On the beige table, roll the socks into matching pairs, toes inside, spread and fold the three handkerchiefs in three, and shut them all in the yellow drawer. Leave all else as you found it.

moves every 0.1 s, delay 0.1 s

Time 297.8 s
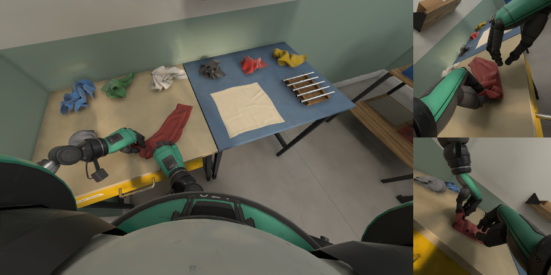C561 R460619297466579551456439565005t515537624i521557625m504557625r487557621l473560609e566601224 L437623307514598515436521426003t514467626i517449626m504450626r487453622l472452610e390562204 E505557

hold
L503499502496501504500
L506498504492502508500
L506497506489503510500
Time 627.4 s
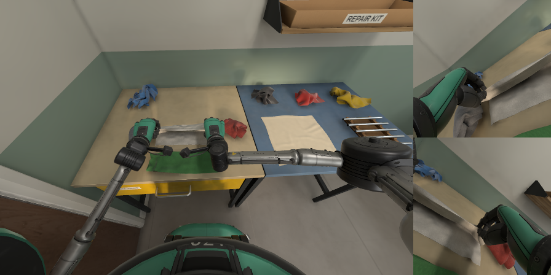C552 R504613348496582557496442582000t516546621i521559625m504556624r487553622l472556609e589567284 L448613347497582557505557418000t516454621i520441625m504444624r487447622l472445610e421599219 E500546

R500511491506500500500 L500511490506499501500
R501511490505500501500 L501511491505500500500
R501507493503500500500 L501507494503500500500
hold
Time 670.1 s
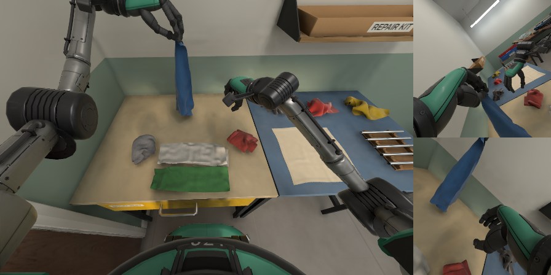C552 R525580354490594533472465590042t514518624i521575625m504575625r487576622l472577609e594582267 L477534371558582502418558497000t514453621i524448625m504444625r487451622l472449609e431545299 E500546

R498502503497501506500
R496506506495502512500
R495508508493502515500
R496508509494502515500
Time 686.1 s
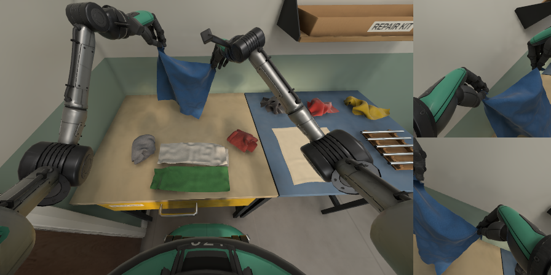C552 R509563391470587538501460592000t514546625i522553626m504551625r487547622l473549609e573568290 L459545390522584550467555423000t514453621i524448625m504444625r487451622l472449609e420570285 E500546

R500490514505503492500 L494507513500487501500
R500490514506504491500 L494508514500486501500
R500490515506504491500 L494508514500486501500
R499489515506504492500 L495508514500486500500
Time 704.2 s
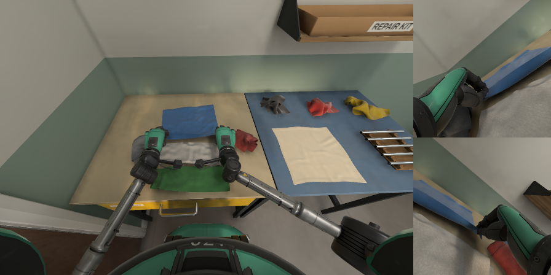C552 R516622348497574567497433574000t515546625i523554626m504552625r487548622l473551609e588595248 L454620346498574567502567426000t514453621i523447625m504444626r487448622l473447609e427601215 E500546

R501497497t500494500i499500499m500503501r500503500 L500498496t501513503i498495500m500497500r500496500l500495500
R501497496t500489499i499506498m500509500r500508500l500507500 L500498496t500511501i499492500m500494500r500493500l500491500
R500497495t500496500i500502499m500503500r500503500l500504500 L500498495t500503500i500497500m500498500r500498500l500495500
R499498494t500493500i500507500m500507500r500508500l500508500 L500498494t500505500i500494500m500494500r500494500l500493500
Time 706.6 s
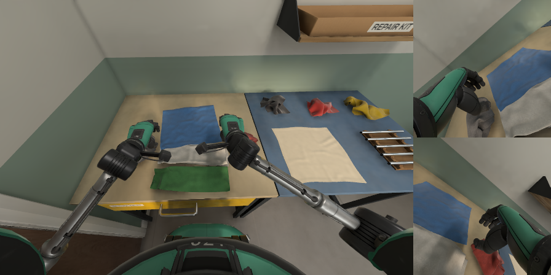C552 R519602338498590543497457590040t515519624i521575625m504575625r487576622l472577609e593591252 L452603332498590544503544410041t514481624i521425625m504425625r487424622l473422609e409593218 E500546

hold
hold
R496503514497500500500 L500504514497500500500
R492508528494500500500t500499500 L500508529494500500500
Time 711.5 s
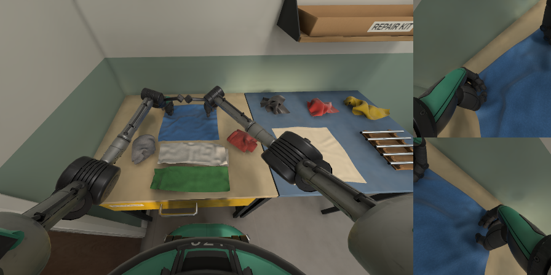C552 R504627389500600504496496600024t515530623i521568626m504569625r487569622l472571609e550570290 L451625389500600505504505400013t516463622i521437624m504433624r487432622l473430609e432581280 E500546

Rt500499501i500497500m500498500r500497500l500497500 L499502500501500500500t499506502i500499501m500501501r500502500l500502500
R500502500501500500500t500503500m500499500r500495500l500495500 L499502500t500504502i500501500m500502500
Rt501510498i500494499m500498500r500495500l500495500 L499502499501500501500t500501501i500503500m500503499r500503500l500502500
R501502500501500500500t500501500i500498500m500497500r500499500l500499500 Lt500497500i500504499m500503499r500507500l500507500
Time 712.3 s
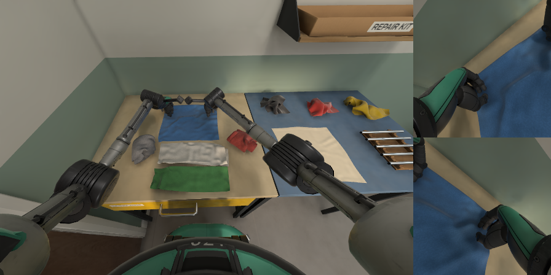C552 R504627389500600507496493600008t516539622i521559624m504564625r487561622l472563609e551572290 L451626389500600507504507400004t516459621i521442623m504439624r487440622l473438609e432582279 E500546

R500499500t499493503i500502502m500497501r500499500l500499500 L501499500501500500500t502485493i499508497m501505498r500501500l500501500
R500499500501500500500l500499500 L500499499t498513505i500494502m500498502r500500499l500499500
R500501499501500500500t499498501i500498500m500496500r500497500l500497500 L500500499501500500500t499512506i501498502m500499502r500501500l500501500
Rt500503499i500496499m500499499r500495500l500495500
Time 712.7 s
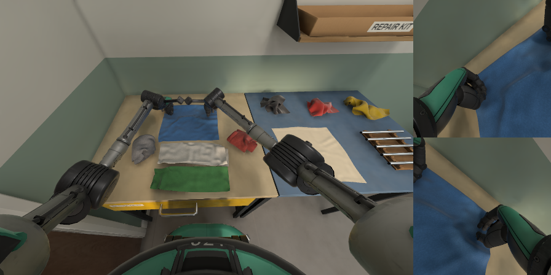C552 R504627389500600508496492600009t516537623i521560625m504561625r487560622l472562609e551572289 L451626389500600508504508400001t516457621i520441624m504442624r487441621l473438609e432583278 E500546

R500501499501500500500t501512496i500492497m500497498r500495500 L500501500501500500500t500503502m500503501r500503500l500503500
Rt503520492i499488496m500495498l500497500 Li500503501
R500500500501500501500t502519492i499490496m500495498 Lt501495499i499503499m500501499r500504500l500504500
Rt502515493i499490496m500496499 L500502499501500500500t502486495i499508497m500503498r500503500
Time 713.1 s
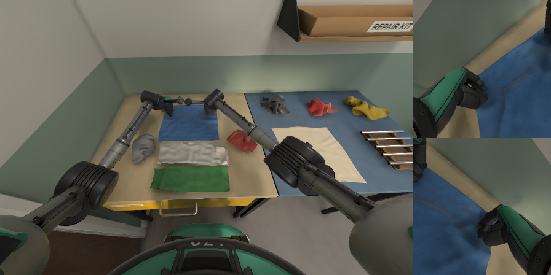C552 R504627389500600509496491600000t515546620i521555624m504556623r487555622l472557609e552573289 L451625389500600510504510401003t515460623i521442626m504444625r487443622l473441609e431583278 E500546

R501500501501500500500t500492504i500499501m500500502r500494500l500495500 Lt503475489i499513494m500506497r500503500l500503500
R500500501t500493504m500500502 Lt503477489i499512495m500506498
R500500500t500495504i501498501m500498502r500494500l500495500
Rt500500502i500496500m500496501r500496499l501495500 Lt500509504i501499501m500498502r500502500l500502500
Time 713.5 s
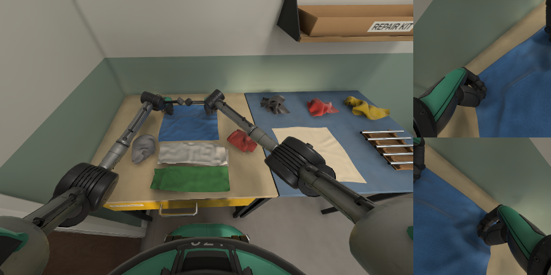C552 R504627389499599510496490599000t514543623i521555625m504555625r487550622l472553609e552573288 L451625389500599511504511401000t515451621i520444624m504447623r487447622l472445609e431584277 E500546

Rt501501501i500495499m500496500 Lt500505504i501502501m500502502r500505500l500505500
Rt501503501i500494499m500495500 Lr500505500l500505500
Ri500493499m500494500 Lt500500501i500505500m500504500r500505500l500505500
Rt501503500 Lt500498501i500507500m500506500
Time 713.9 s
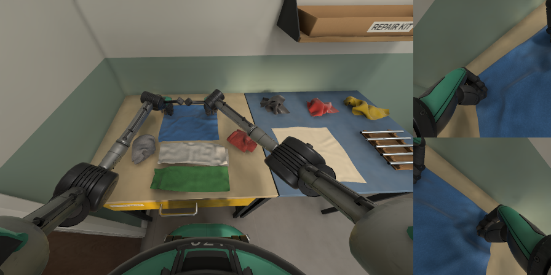C552 R504627389499599511496489599000t514544625i522554626m504551626r487547621l473549609e552573289 L451625389500599511504511401000t515455624i521444626m504448626r487451622l472449609e431584277 E500546

Rt501511496i499490496m501494497 Li500507499
Rt503525490i498485494m501491495 Li500508498
Rt505536483i497480491m501489494 Lt501489496i499511497m501506498
Lt502476490i498516494m501508496
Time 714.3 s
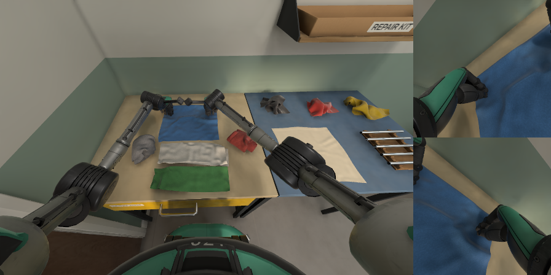C552 R504627389499599510496489599000t514545625i522550625m504548626r487547621l473549609e552573289 L451625389500599511503511401000t515456625i522447626m503451627r487453622l472452609e431584277 E500546

R501499501 L499501500499500500500t504466483i497521491m501511494
R502495500498500500500 L498497500498500500500i497520491
R502493501497500500500 L498494500497500500500
R502492501t506531484 L499492501
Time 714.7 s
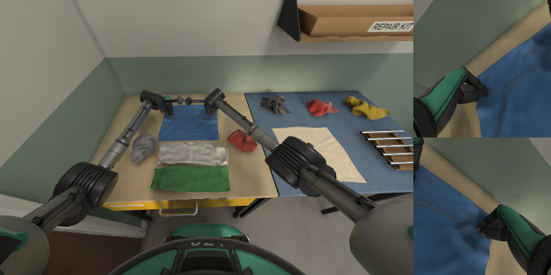C552 R505626389500600509496491600000t513548624i522550626m502547626r487547621l473549609e553573288 L451624389500600509503509401000t516454625i522448626m508453626r487453622l472452609e431583277 E500546

R502495500498500500500t505525488i497484493m502494496r500502501l499502500 L499494500498500500500t502473487i497517493m497507495r500498500l500498500
Rt504513495i498491497m502497498r500501500 L499497500498500500500t500485494i498510496m497502498
R502499500498500500500t502496500i499500499m501504500r500506500l499505500 L498499500498500500500t499504499i498501499m498495499r500493500l501496499
R503500501t502492501i499504500r500502500l500507501 L498500500t500509501i495494500m500496501r500495500l500494500
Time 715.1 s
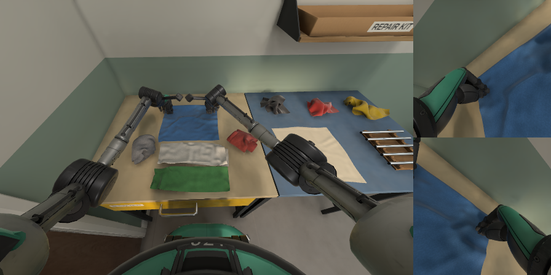C552 R505624389499600506496494600000t514547624i522552626m503548626r487548622l472550609e553572290 L450623389500600506503506400000t515450624i524449626m504453625r487452622l472450609e431582279 E500546

R503499501498500500500t501494500i499501499m500504499r500505500l500504500 L498500500499500500500i498499499m500495500r500495500
R503500500t501495500i499501500m500502500l501502500 L498500500498500500500t500508502i499499500m500496501r500498500
R503500500499500500500t500495500i499503500m501506500r500506500l500504499 L498499500t500511501i499497499m500492500r500494500l500494500
R503500500499500500500t500495500i500504500r500503500l500504500 L498499499498500500500i500496500m500495501r500497500l500495500
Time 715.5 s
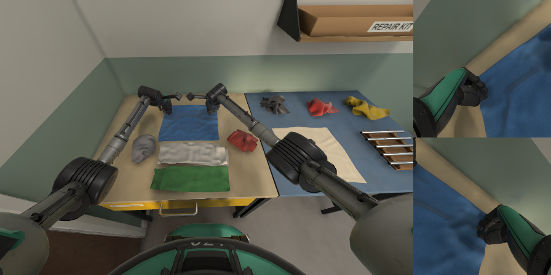C552 R506624389499600504496496600000t515540624i521554626m503552625r487553621l472555609e553571290 L450623389500600504503504400000t515459624i522445626m504448625r487446622l472444609e431581280 E500546

R502499501498500500500t500495500i500505500m500506500r500506500l500506500 L498500499t500506500i500496500m500494501r500495500l500495500
Rt500491500i500509500m500509500r501509500l500508500 L499500500499500500500t500509500i500492500m500490500r500492500l500492500
R500502500t500487500i500513500m500513500r501512500l500511500 L499502500499500500500t500513500i500488500m500488500r501491500l499489500
R500504500t500483500i500516500m500516500r500515500l501513501 L500503500t500516500i500484500m500484500r501488500l501488500
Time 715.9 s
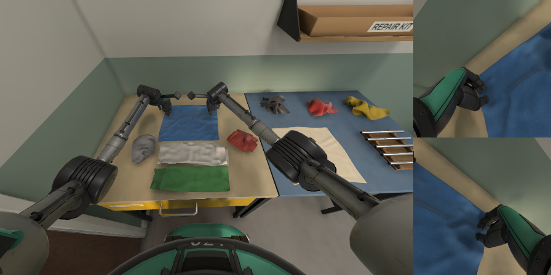C552 R507624389499600502496498600014t515532624i521562626m504562625r488562621l472564609e552570291 L449623389500600503503503400015t515468624i521438625m504438625r487438622l472436609e431581280 E500546

R500507500t500484500i500515500m500515500r500511500l500513500 L500507499t500515500i500485500m500485500r500486500l500486500
R500508500m500510500r500511500l500511500 L501509500r500489500
R500507499l500507499 L500508499r500492500l500493500
R500504499 Lr500496500
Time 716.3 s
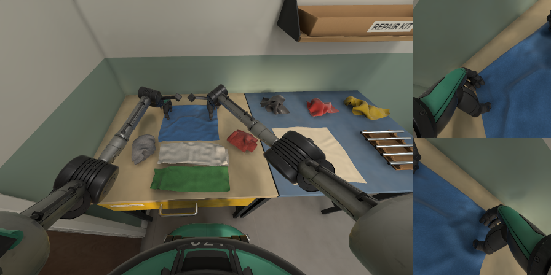C552 R507627390499600502496498600048t515516624i521579626m504578625r488577621l472579610e551570291 L449625389500600502503502400048t514484624i521421625m504422625r488423622l472420609e432581281 E500546

hold
Lt501503501
Rt501499500i500498500m500499500r500499500l500499500 Lt501501501i500501500m500501500r500501500
Ll500502500
Rt501501500l500498500 Lt501500500l500499500
Rt501502500i500499500r500495500l500495500 Lt501498500i500501500r500505500l500505500
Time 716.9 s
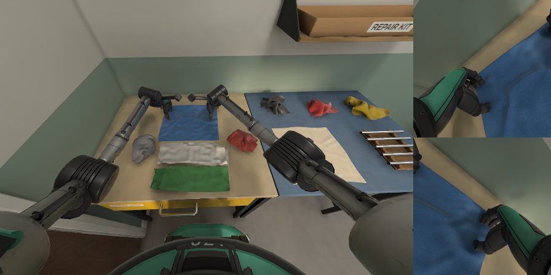C552 R507627390499600502496498600047t515516624i521578626m504578625r488579621l473581609e551570291 L449625389500600502503502400047t514483624i521422625m504422625r488421622l473419610e432581281 E500546

Rt501509499i500495499m500498499r500494500l500495500 Lt501490499i500505500m500502500r500506500l500506500
Rt502519497i500490498m500495499l500496500 Lt502480496i499510498m500505499
Rt503528493i500486497m500492498r500497500l500498500 L499504501501500500500t503469492i499516497m500508498r500503500l500503500
Rt502525493i500487498m500491499r500497500l500497500 L499504501t503474492i500514497m500509498r500504500l500504500
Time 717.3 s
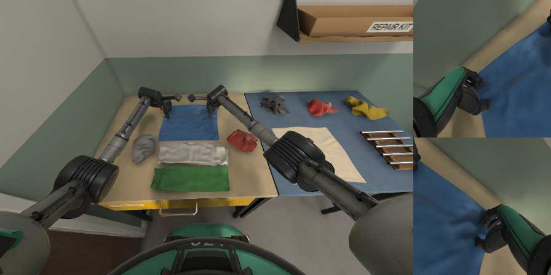C552 R507627389499600502496498600029t516528622i521570624m504575624r488573621l473575609e551570291 L449625389500600502503502400029t515471622i521429624m504425624r488427622l473425610e432581281 E500546

Rt501513497r500495500l500495500 Lt501488497i500509499m500507500r500505500l500506500
Rt499501501m500495500r500493500l500493500 Lt500502502i500503500r500506500l500507500
Rt499494504i500500501m500497501r500493500l500493500 Lt499508504i500500501m500502501r500506500l500506500
Rt499492503i500501501m500499501r500497500l500496500 Lt499509504i500498501r500503500l500503500
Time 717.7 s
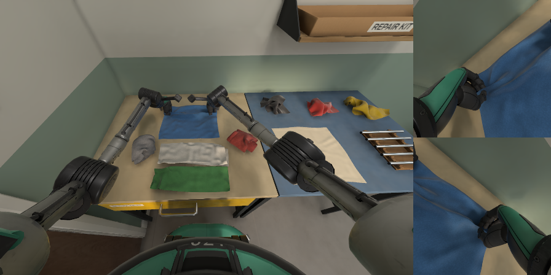C552 R507628389500600502496498600003t517545619i521560623m504567623r488567621l473569609e551571290 L449626389500600503503503400004t517456619i521439623m504433623r488433622l473431610e431581280 E500546

Rt499489504i500504502r500501500l500501500 L500502499500500500500t499511504i500496502m500500502r499500500l500499500
R500501500501500500500t499486504i500507502m500502502r500504500l500503500 Lt499513504i500494502m500498502r500497500l500497500
Rt499487503i500507502l500504500 Lt499512503i500494502r500497500l500497500
Rt499488502i500505501l500502500 Lt499512502i501495501
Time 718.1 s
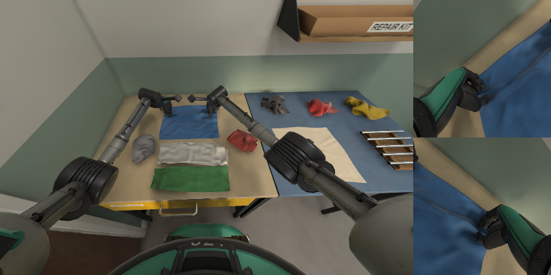C552 R507627390500600504496496600017t516534623i521565625m504567625r488567621l473569609e551571290 L449625389500600504503504400017t516466623i521435625m504434625r487433622l473431610e431581280 E500546

Rt499489502 Lt499512501m500498500
Rt499490502 Lt499511501i500499500
Rt500491502 Lt499510502
Rt500492501 Lt499509502m500501500
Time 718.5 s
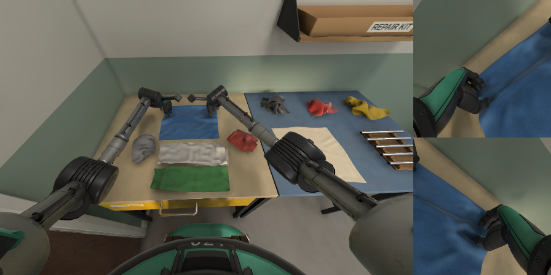C552 R507627390499600504496496600027t515526624i521568626m504568626r488568621l473570609e552571290 L449625389500600504503504400027t515473624i521432626m504431625r487432622l473430610e431581280 E500546

Lm500501500
Rt500493501 Lt499508501
L499505499
hold
Rt500501500i500498500m500499500r500496500l500497500 Lt500501500i500501500r500503500l500503500
Rt501507499i500496499m500497499r500493500l500493500 Lt501493499i500504499m500502500r500506500l500505500
Rt501514497i500492498m500496498 Lt501486497i500507498m500504499
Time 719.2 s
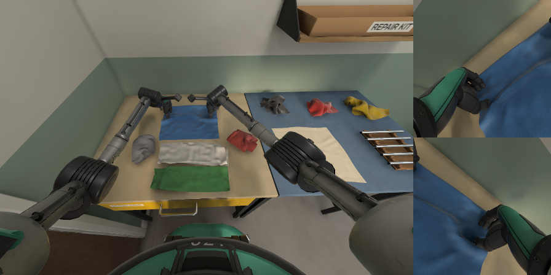C552 R507627390499600503496497600028t515524625i521567626m504567626r488566621l472569609e552571291 L449625389500600503503503400028t515475624i521432626m504432625r487433622l473432610e431581281 E500546

Rt502520494i500490497m500494498 L499505499501500500500t502478494i500511497m500506498l500503500
Rt502522493i500489497m500494498r500498500l500498500 Lt502480494i500509498m500505498r500502500l500502500
Rt501514495m500495499r500498500l500498500 Lt502483494i500509498m500505499r500502500l500503500
Rt501509497i499494499m500496500r500497500l500497500 Lt501489496i500507498m500505499r500503500l500503500
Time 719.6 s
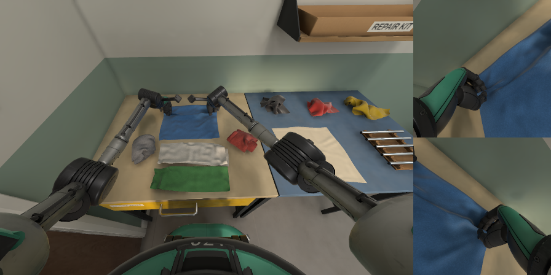C552 R507628389500600503496497600000t516544619i521557623m504560623r488561621l472563609e552571290 L449626389500600504503504400001t517456620i521443623m504439623r487438622l473436610e431582279 E500546

Rt501506498r500497500l500497500 Lt501491497m500504500r500503500l500503500
Rm500497500r500497500l500497500 L500502500m500503500r500503500l500503500
Rt501504499i500494499r500497500l500497500 L500502500500500500500t500494498i499507499r500503500l500504500
Rr500497500l500497500 Lr500503500
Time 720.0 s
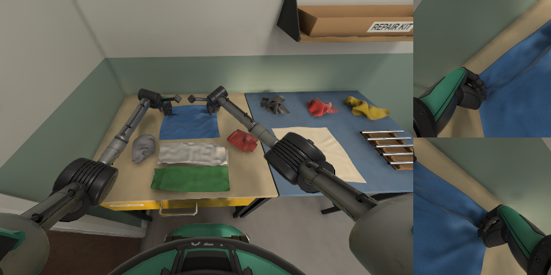C552 R507627389499600503496496600000t516544620i520557624m504557623r488557622l472559609e552571290 L449626389500600504503504400000t517455620i521442623m504443623r487442622l473440610e431582280 E500546

Rt500502500i500495499r500497500 L500502500501500500500t500495498
Rt500505499i500495498m500499500l500498500 Lt500492497i500508498m500502500r500502500l500502500
R500502500501500500500t500504499 Lt500493498i500507498r500502500
Rt501510496i500491497m500497500r500499500 Lt501487495i500510497m500503500
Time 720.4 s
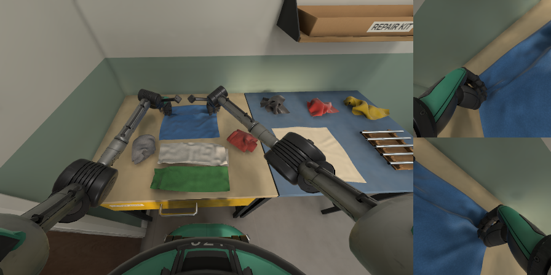C552 R507627389499600504496496600000t516544621i521557624m504556623r488554622l472556609e552571290 L449625389500600506503506400000t516457621i521444624m504444623r487445622l472443610e431582279 E500546

Rl500499500 L500503499500500501500r500502500l500502500
Rt502517492i499487495m500495498 Lt501484493i499512496m500504499
R500502500501500500500r500499500l500499500 L500503500500500500500t501485494r500502500
Rt503519491i499486495m501495498r500498500l500499500 Lt502480490i499515494m500504498l500501500
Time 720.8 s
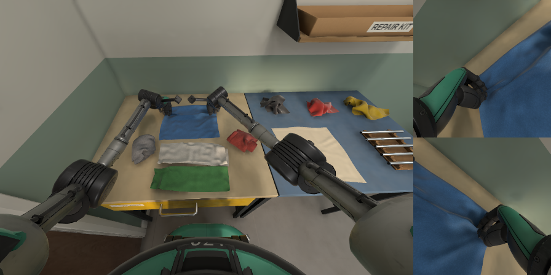C552 R507627389499600505496495600000t515545621i521556624m504554623r488553622l472555609e552572290 L449625389500600507503507400000t517456621i521443625m504446623r487447622l472445610e431582279 E500546

Ri499485494 L500503500501500500500t502479489i499516493m501505498r500502500l500502500
Rt503519490l500499500 Lt502478489
Rt503520490i498485494m500494498r500499500l500498500
Li499517493
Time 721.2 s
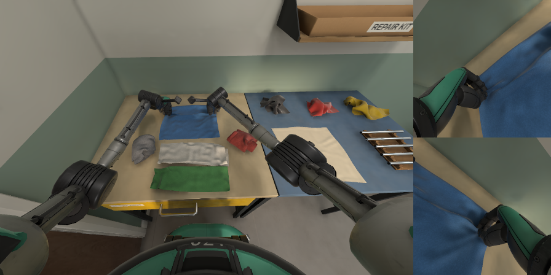C552 R507627389499600506496494600000t515545621i521556625m505553624r488551622l472554609e553572290 L449625389500600508503508400000t517456622i521443625m505447623r487449622l472447610e431583278 E500546

hold
Rt504521490i499484494r500499500
Lm500504498
Ri500483493m500494497
Rt504522489i500483493r500499500l500499500 Lr500501500
Rm501493497
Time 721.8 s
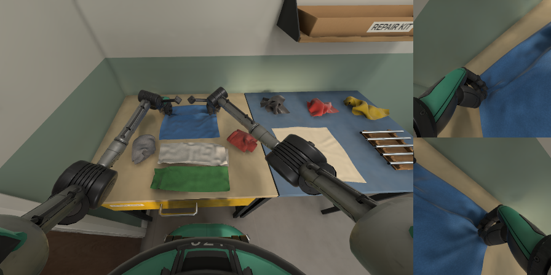C552 R507627389499600506496494600000t515546621i522555625m504553624r488550622l472552609e553572290 L449625389500600508503508400000t517455621i523443625m505448623r487449622l472447610e431583278 E500546

Rr500499500
hold
Rl501499500
R500501499501500499500 L500502498
R500496494503500500500 L500498493501500500500
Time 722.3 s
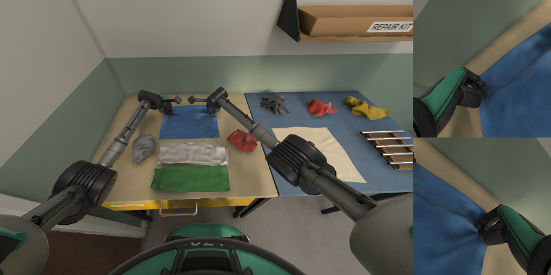C552 R507627389499600506496494600000t515546621i523554625m505553624r488549622l472551609e553572290 L449625389500600508503508400000t517455621i523443625m505448623r487450622l472447610e431583278 E500546

R501491489504500500500i497484493 L500493489503500500500
R501487487505500500500 L500488487505500500500m500504498
R500486486505500500500 L500486487506500500500l500501500e487507485
R500487487505500500500 L500487487505500500500e488506486
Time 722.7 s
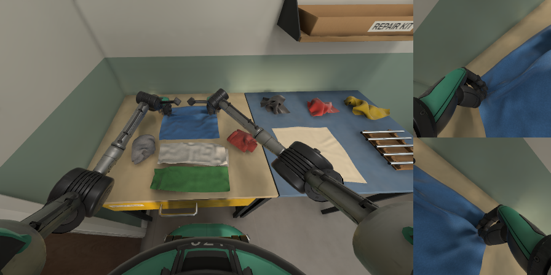C552 R507624386500599511496489599000t515546621i523554625m505553624r488549622l473551609e558577286 L449623385500599512503512401000t517454621i524443625m504448623r487450622l472447610e428586273 E500546

R500488487505500500500 L500488488505500500500
R500489487505500501500 L500488488504499500500
R501488488505500500500 L500488488504500500500
R501487488505500500500e513504494 L500486488505500500500
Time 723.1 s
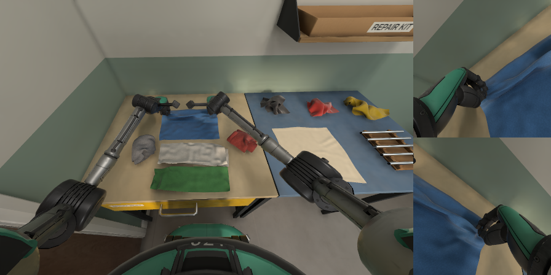C552 R507619381499598519497481598000t515546621i523554625m505553624r488549622l473551609e564581282 L449618381499598519504519402000t517454621i524443625m504448623r487450622l472448610e424589267 E500546

R500486488504500500500e513504495 L500486488505500500500
R501485488504500500500e512504494 L500485488505500500500
R500485488505500500500 L500485488504500500500
R500485488505500501500 L500485489505500500500
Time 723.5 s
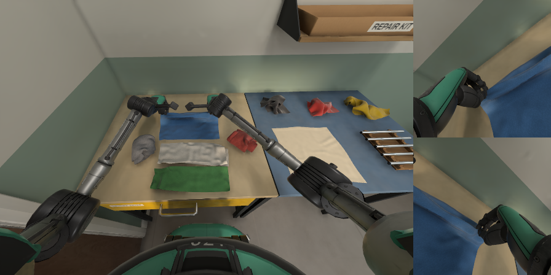C552 R508613376499597525497475597000t515546621i523554625m505553624r488549622l473551609e569583280 L449612376499597526503526403000t517454621i524443625m504448623r487450622l472448610e421591262 E500546

R500488487505500501500 L501488488505500500500
R501491487505500500500 L500491487505500500500
R500495486505500500500 L500494486505500501500
R500499484506500500500 L500499485506500500500
